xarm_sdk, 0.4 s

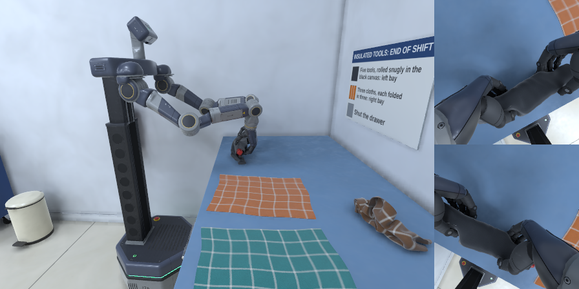R 562 -80 909, -69 30 -66, 70 5 -71, 39, tips 13 17 124, 21 72 126, 4 69 124, -12 70 122, -27 72 109. L 562 42 909, -69 -31 -65, -70 5 72, 31, tips 17 -25 124, 20 -73 125, 4 -68 125, -13 -64 121, -27 -67 109. Base. Camera 587 -1226 1282, -12 95 -30, 99 12 -4
right.set_servo_cartesian([562.1, -80.0, 908.5, -132.7, -14.5, 79.2])
right.set_gripper_position(342)
right.move_thumb(13.4, 17.1, 124.1)
right.move_index(20.6, 72.2, 125.7)
right.move_middle(4.3, 69.1, 124.2)
right.move_ring(-12.3, 70.3, 121.8)
right.move_little(-27.4, 72.0, 109.2)
left.set_servo_cartesian([562.2, 41.6, 908.8, 132.2, -14.5, -78.7])
left.set_gripper_position(272)
left.move_thumb(16.9, -24.5, 123.5)
left.move_index(20.3, -72.9, 125.4)
left.move_middle(4.0, -67.7, 124.5)
left.move_ring(-12.8, -64.5, 120.8)
left.move_little(-27.0, -66.9, 109.4)
base.move(0.0, 0.0, 0.0)

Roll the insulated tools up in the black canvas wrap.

right.set_servo_cartesian([542.0, -79.8, 888.8, -126.8, -13.2, 77.4])
right.set_gripper_position(193)
right.move_thumb(15.8, 36.7, 121.1)
right.move_index(20.5, 58.8, 123.4)
right.move_middle(4.3, 66.1, 124.2)
right.move_ring(-12.3, 67.3, 120.8)
right.move_little(-27.4, 71.0, 109.2)
left.set_servo_cartesian([542.4, 42.0, 889.6, 126.8, -13.2, -77.3])
left.set_gripper_position(132)
left.move_thumb(15.9, -37.5, 120.5)
left.move_index(20.3, -58.9, 123.4)
left.move_middle(4.0, -62.7, 123.5)
left.move_ring(-12.7, -63.7, 120.5)
left.move_little(-27.0, -64.9, 109.4)
base.move(0.1, 0.0, 0.0)
